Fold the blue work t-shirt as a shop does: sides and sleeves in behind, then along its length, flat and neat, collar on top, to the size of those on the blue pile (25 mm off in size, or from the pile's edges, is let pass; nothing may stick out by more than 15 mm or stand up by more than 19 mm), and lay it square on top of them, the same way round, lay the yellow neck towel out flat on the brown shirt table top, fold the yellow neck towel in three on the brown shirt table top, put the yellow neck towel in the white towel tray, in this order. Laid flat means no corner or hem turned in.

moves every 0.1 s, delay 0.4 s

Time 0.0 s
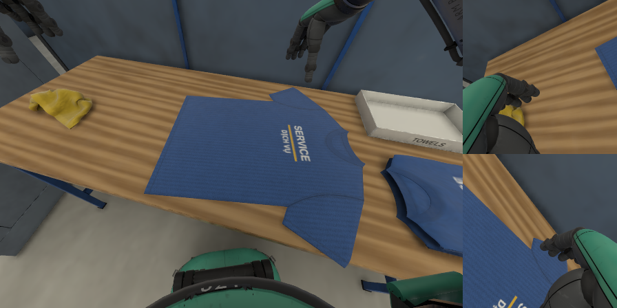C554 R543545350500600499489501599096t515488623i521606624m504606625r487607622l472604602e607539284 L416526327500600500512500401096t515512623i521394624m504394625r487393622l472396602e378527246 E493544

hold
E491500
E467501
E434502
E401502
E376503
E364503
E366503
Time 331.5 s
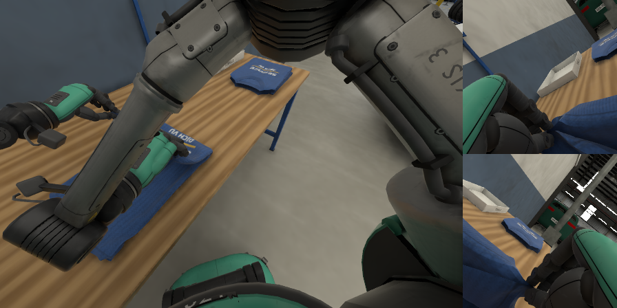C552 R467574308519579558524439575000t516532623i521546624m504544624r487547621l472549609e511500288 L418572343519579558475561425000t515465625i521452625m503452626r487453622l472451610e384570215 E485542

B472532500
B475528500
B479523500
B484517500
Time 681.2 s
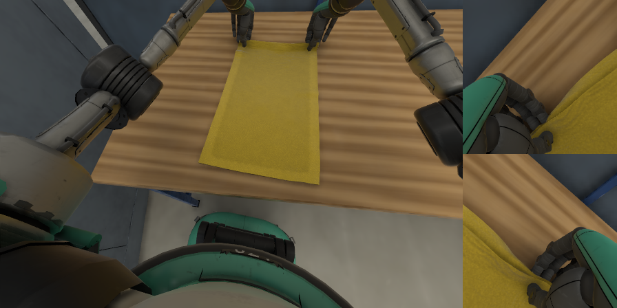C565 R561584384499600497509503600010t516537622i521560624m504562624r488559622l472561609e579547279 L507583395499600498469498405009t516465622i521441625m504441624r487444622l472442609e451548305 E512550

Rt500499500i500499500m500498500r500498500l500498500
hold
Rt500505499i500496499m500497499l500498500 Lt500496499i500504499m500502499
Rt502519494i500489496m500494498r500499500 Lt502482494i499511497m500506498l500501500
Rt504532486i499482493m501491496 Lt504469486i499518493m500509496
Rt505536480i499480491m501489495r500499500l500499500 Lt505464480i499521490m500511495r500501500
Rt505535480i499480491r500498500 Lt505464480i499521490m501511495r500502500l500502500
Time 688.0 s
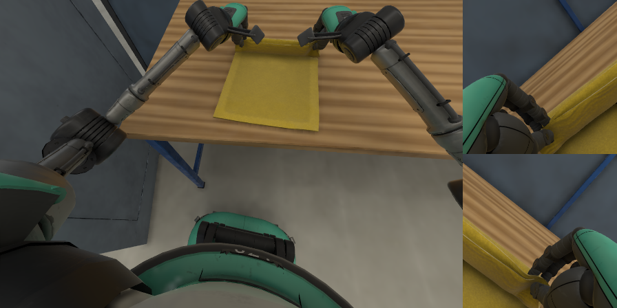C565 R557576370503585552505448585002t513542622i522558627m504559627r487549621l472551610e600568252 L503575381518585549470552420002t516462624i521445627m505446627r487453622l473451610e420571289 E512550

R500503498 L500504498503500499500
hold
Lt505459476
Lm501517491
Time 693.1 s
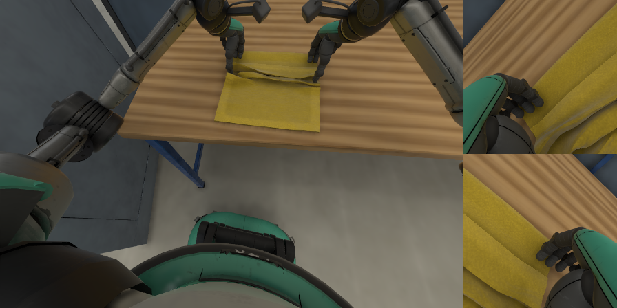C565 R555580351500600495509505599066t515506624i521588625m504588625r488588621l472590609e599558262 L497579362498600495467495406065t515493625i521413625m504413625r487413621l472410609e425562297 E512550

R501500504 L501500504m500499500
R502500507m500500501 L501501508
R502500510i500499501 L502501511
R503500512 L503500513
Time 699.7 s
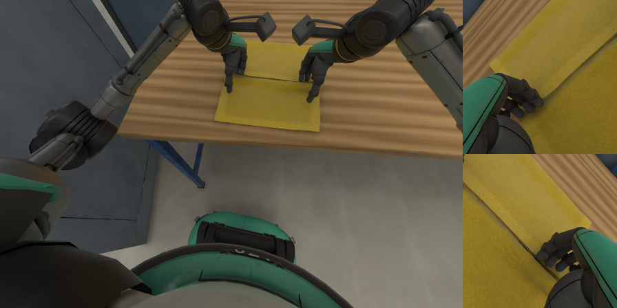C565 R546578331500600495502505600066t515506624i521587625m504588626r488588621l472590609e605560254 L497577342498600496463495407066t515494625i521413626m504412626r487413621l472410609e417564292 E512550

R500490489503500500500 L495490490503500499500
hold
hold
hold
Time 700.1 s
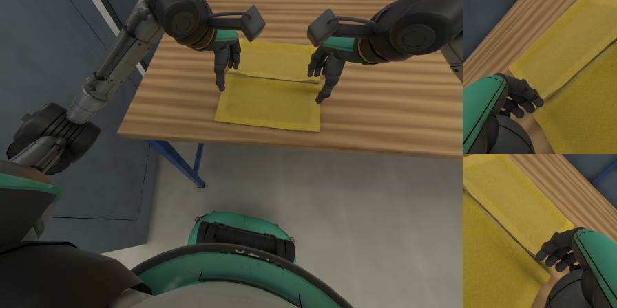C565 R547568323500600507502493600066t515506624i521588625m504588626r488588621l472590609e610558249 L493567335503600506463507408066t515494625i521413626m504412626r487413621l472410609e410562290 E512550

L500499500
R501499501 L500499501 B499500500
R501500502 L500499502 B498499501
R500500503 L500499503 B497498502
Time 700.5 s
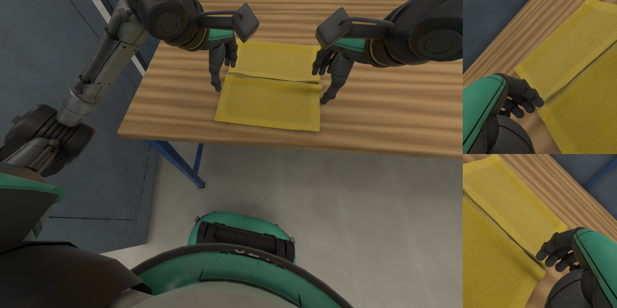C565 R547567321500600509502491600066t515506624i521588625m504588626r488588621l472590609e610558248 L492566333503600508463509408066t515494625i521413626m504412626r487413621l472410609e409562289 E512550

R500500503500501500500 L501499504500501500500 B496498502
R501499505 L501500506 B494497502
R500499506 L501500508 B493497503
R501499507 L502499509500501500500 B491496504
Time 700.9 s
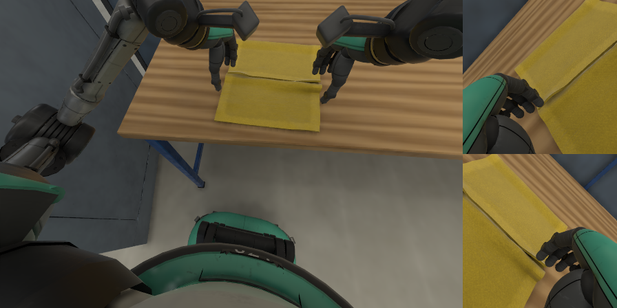C565 R547567321500600508502492600066t515506624i521588625m504588626r488588621l472590609e610558248 L492565334503600508463509408066t515494625i521413626m504412626r487413621l472410609e410562289 E512550

R501499509500501500500 L502499510 B490496504
R501499510 L501500511 B490495504
R502499510501501500500 L502500511500501500500 B489494505
R502500511501501500500 L502500513 B488494506
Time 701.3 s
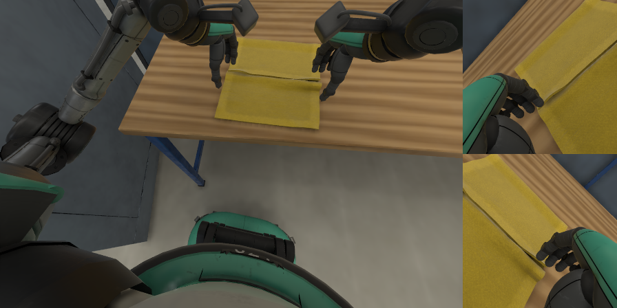C565 R547567324500600508503492600066t515506624i521588625m504588626r488588621l472590609e609558250 L492565337503600508462508408066t515494625i521413626m504412626r487413621l472410609e410562289 E512550

R502500511500502500500 L502499514501501500500 B487494506
R501499512 L502499514501501500500 B486493506
R501499513500501500500 L503500515500502500500 B486493506
R503499513 L503499515 B486493506
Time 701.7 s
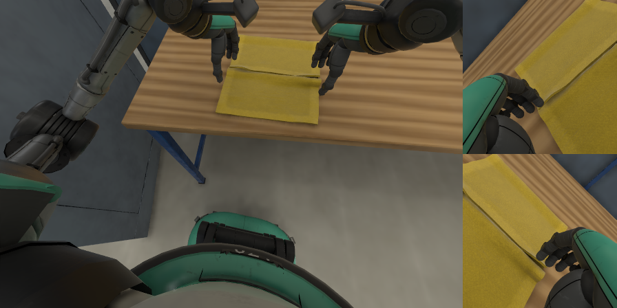C565 R548567328500600509504491600066t515506624i521588625m504588626r488588621l472590609e607558251 L493566342503600507460508408066t515494625i521413626m504412626r487413621l472410609e412561290 E512550

R503500513500502500500 L502500516500501500500 B485493506
R502500514e497496506 L503500517500501499500 B484492507
R501499513501501500500 L503499516501501499500 B485493507
R502499513501501500500 L503499516501501500500 B485493507
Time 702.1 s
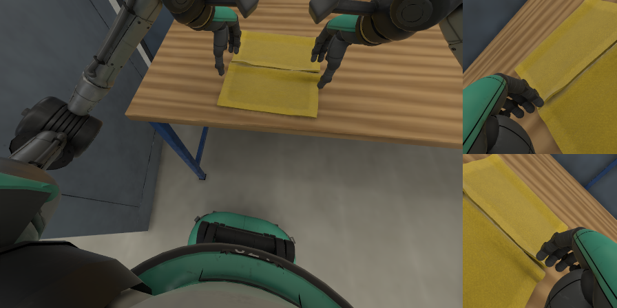C565 R549567334500600508506492599066t515506624i521588625m504588626r488588621l472590609e605558255 L494565349503600507458508409066t515494625i521413626m504412626r487413621l472410609e415561292 E512550

R502501514500502500500 L503501517500502500500 B485493506
R502500514 L503500516 B485492506
R503499513 L503498515501501500500 B486493506
R503499512501501500500 L503499514 B486493507
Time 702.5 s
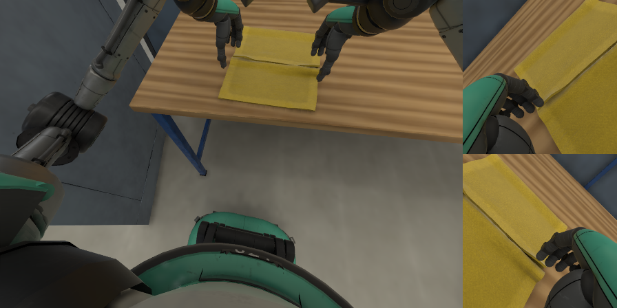C565 R550567340501600509508491599066t515506624i521588625m504588626r488588621l472590609e603557258 L495566356504600508457509410066t515494625i521413626m504412626r487413621l472410609e417560294 E512550

R502499512 L503500514500501500500 B486494506
R502499511500502500500 L503500514500501500500 B487494506
R502499510 L503499512 B488494505
R502500510 L502500511501501500500 B489494505
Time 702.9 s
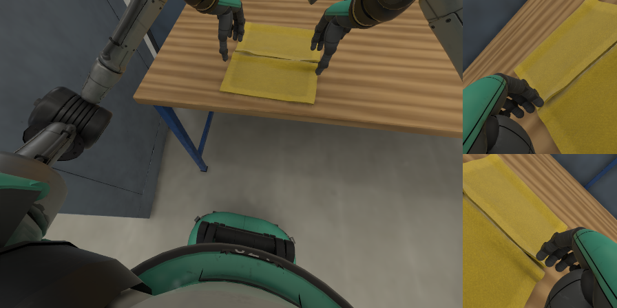C565 R551567346501600508509492599066t515506624i521588625m504588626r488588621l472590609e601556260 L497566363504600507455508411066t515494625i521413626m504412626r487413621l472410609e421559296 E512550

R502500509500501500500 L502500511 B490495504
R502499508 L502500509500501500500 B492496504
R501499507 L502500508 B493497503
R501500506 L502500507 B494497503
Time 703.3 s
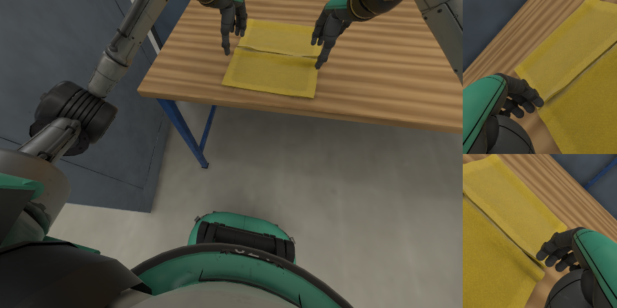C565 R552567350501600508512492599066t515506624i521588625m504588626r488588621l472590609e599555263 L498566368504600507454508412066t515494625i521413626m504412626r487413621l472410609e424557298 E512550

R501500504 L501500506 B494497502
R501499503501501500500 L501499504 B496498502
R501499502 B497499501
L500499501500501500500
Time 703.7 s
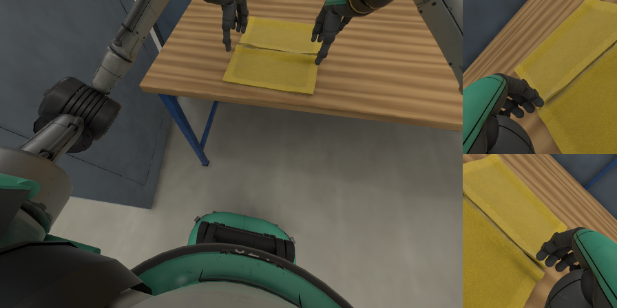C565 R552567354501600508512492599066t515506624i521588625m504588626r488588621l472590609e598555264 L499566372504600507453508412066t515494625i521413626m504412626r487413621l472410609e426556299 E512550

hold
hold
hold
R499502498501499500500t500501500i500497501m500499500r500499500 L499502496501499500500m500501500r500502500l500502500
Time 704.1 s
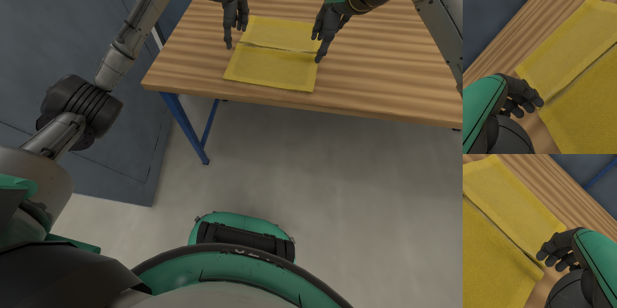C565 R553567355501600509513491599066t515506624i521588625m504588626r488588621l472590609e598555265 L499566374504600507453508412066t515494625i521413626m504412626r487413621l472410609e427556300 E512550

R498505495502498500500t500506500i500492501m500493500r500493500l500494500 L498505492502497499500t500494500i500506500m500507500r500507500l500508500
R497508493503497500500t500512500i500487501m500488500r500488500l500489500 L497508488503495498500t500489500i500511500m500512500r500512500l500512500
R497511491503497500500t500511500i500490500m500488500r500489500l500489500 L497510486503494498500t500489500i500511500m500512500r500506500l500505500
R496512490503496499500t500510499i500496499m500497499r500495500l500495500 L497512485503494499500t500496500i500505500m500506500r500505500l500505500
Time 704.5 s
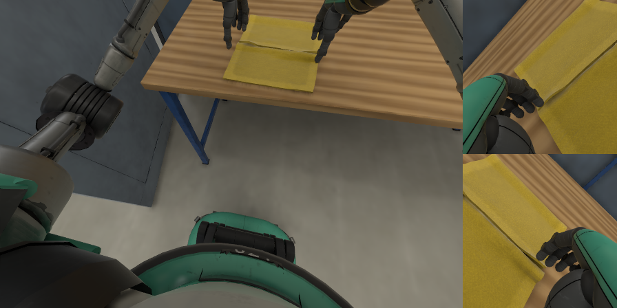C565 R553567355501600509513491599066t515506624i521587625m504588626r488588621l472590609e598555264 L499566374504600507452508412066t515494625i521413626m504412626r487413621l472410609e426556300 E512550

R497512490504496499500t500499500i500498500m500498500l500499500 L496512485503494499500t500497500i500503500m500503500r500503500
R497510492503497500500t500499500i500499500m500499500r500499500l500499500 L497510487503495498500t500499500i500502500
R498507494502498500500t501513498i500491499m500494499 L498507491502497499500t501490498i500507499m500504499
Rt500502500i500499500m500498500 L499503495501498500500t500498500i500502500m500501500
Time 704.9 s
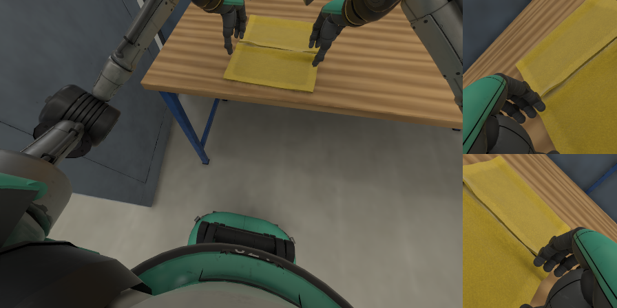C565 R551571352501599513509487599044t515517624i521575626m504576626r488576622l472578609e601558260 L498569369505599512459513410045t515484625i521423626m504424626r487422621l472420609e422561296 E512550

Li500499500m500499500
R500500500 L500500500500500500500
Ri500502500m500501500
R499501500 L500501500
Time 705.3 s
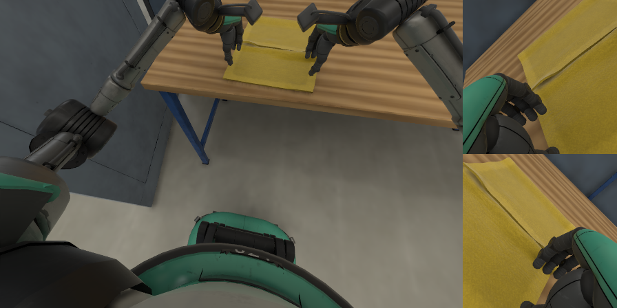C565 R550575349501598517504483598033t516524624i521570625m504573625r488575622l472577609e602561256 L497573364506599516465517408036t515479624i521428625m504427625r487425621l473423609e419564293 E512550

R499508502 L500508500
R498516503 L500515501
R498518503 L500517502
R499514502 L500515501
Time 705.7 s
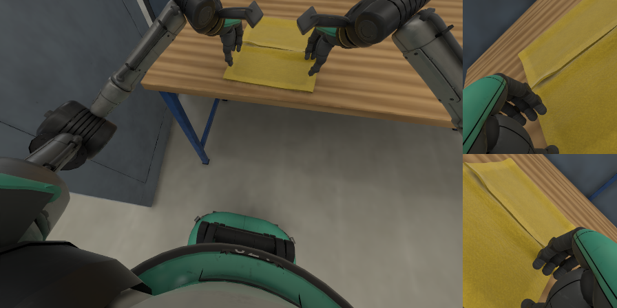C565 R550575349501598517504483598039t515519624i521574626m504574625r488575622l472577609e602561256 L497574364506598516466517408040t515481625i521426625m504425626r487425621l473423609e419564293 E512550

R499510501 L500511499
R500506499 L500507499
R500503498 L500503498
R500502497 L500502496
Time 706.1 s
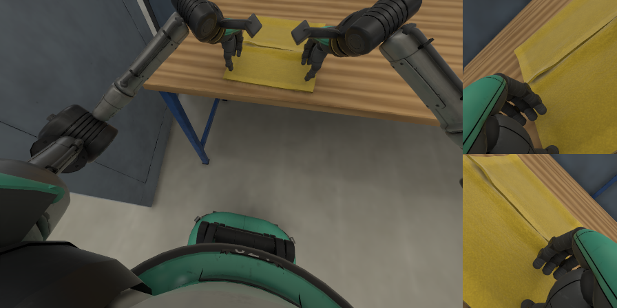C565 R550581350501599517504483598040t515519624i521574625m504574625r488575622l472577609e601563255 L497580365506599516465517408040t515481625i521425625m504425626r487425621l473423609e418567291 E512550

R500501495 L500502494
R500501493 L500502491t501503500
R500501490t500497501 L500501487t501504500
R501501488t500496501 L499501485t501505500
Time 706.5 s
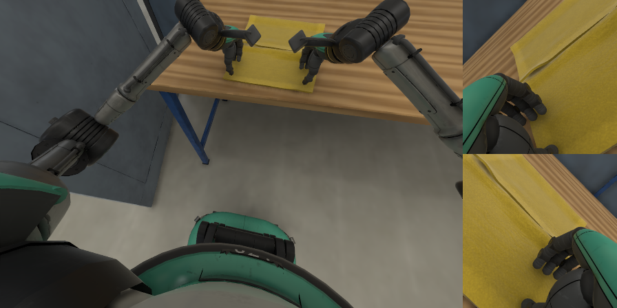C565 R550583350501598517504483598038t515521624i521574625m504574625r488575622l472577609e602564255 L497582364506598516466518408038t515479624i521425625m504425626r487425621l473423609e418568291 E512550

R501501486 L500501484
R501501486t500495501 L500501484t501505501
R501501486t500494500 L500501484t501505501
R500501486e508498492 L499501484t501505501
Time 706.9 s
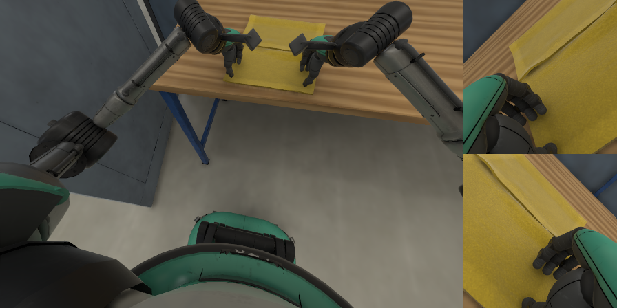C565 R549583347501598517504483598037t515522624i521574625m504574625r488575622l472577609e603564253 L497582360506598516465517408038t515478624i521425625m504425626r487425621l473423609e416568289 E512550

R500502486 L500502483e492500496
R500501487t500495501 L500502484
R501501489t500495501 L500501486t501505501
R501502491t500495501 L500501489
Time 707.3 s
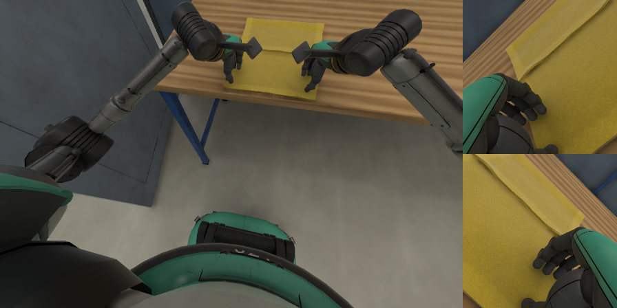C565 R550583341501598518505482598039t515521624i521574625m504574625r488575622l472577609e606564249 L497582354506598517466518408040t515480624i521425625m504425626r487425621l473423609e414569287 E512550

R501502493 L500502492
R500502495 L500502494t501505500
hold
Rt500495500
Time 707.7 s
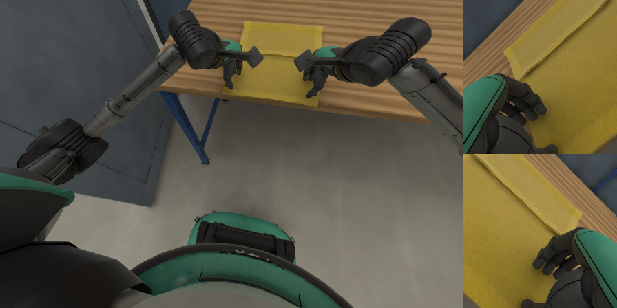C565 R550583337501598518504482598040t515519624i521574625m504574625r488575622l472577609e608564246 L497582348506598517465518408040t515480624i521425625m504425626r487425621l473423609e412569286 E512550

hold
hold
R499497496504500500500 L499496496504500498500
R499493491509500499500t500495501 L498492491508500497500t501503501
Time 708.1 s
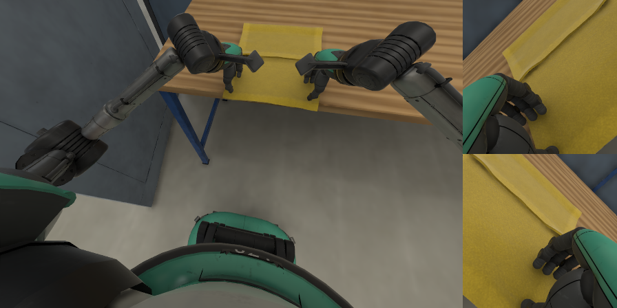C565 R550583335501598517504483598040t515520624i521574625m504574625r488575622l472577609e608564246 L497582346506598516465517408041t515482624i521425625m504425626r487425621l473423609e412569285 E512550

R498493485511500499500 L496492486510500496500
R497495482512500499500t500499500 L496495482511500496500t500498500
R497498480512500500500t500504500 L495499480512500496500t499496500
R496502479513500500500 L495502479512500495500
R496505480513500499500 L495504480512500495500
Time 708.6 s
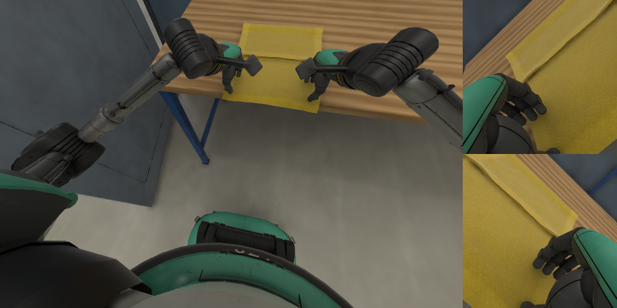C565 R550581333501597525504475597044t515515625i521574625m504574625r488575622l472577609e611564241 L496580343509597523466525409044t516485625i521425625m504425626r487425621l473423609e408570282 E512550

R497508483513500499500 L496507483512500495500
R499511490513500499500 L497511490512500495500
R500513496514500499500 L499513496513500495500
R500512499514500500500e499504484 L499512499513500496500e493503482
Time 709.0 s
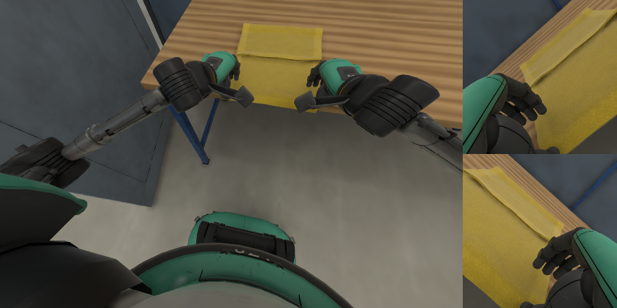C565 R548581325502590543504457590041t515518625i521574625m504574625r488575622l472577609e614565230 L495579336515590540468543415041t515481625i521425625m504425626r487425621l473423609e399571272 E512550

R501510501514500500500 L500510500513500496500e495503485
R503506508513500499500 L501507507513500495500
R503504513512500499500 L502504514511500495500
R503502511508500500500 L502502512507500497500
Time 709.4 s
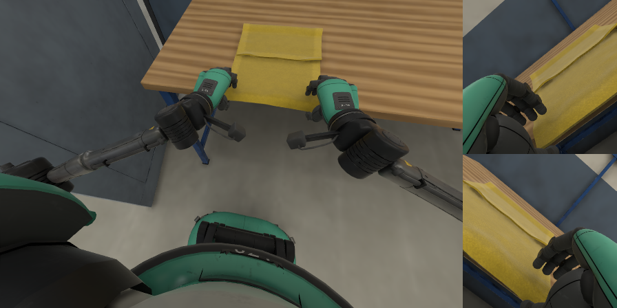C565 R548585322503580560504440580041t515519625i521574625m504574625r488575622l472577609e615567221 L494583333521580556472560425040t515481625i521425625m504425626r487425621l473423609e395573263 E512550

hold
hold
hold
hold
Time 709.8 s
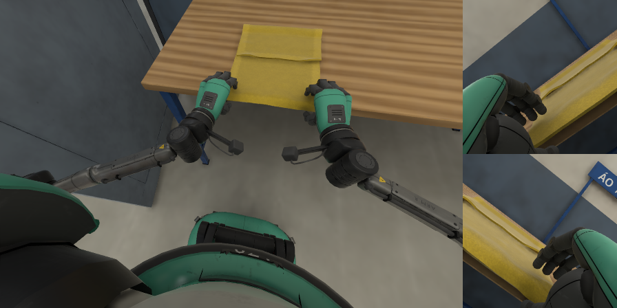C565 R548587326503568573503427568041t515519625i521574625m504574625r488575622l472577609e613570219 L495586337526568569476573436040t515481625i521425625m504425626r487425621l473423609e395576260 E512550

R494500502 L500499501
R488501504 L500499502
R485500506 L500499502
R486498507 L500498502
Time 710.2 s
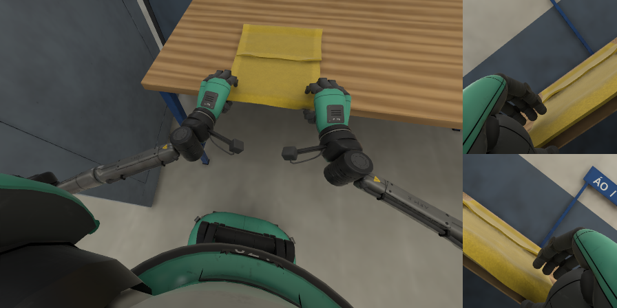C565 R549587326503567574503426567041t515519625i521574625m504574625r488575622l472577609e613570219 L495586337526567570477574437040t515481625i521425625m504425626r487425621l473423609e395576260 E512550

R490495504 L500497502
R495493502 L500497501
R500492500 L500496500
R504492499 L500495500
